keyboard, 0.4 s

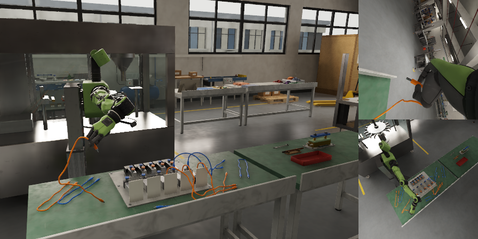R -363 402 1138, -62 79 -1, -15 -13 -98, 0, tips 19 37 105, 19 57 107, 7 45 63, -10 43 56. Base. Camera 1629, 0 24 97, 100 -1 0

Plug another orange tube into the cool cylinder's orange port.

> a26 r26 w3 i10 q7
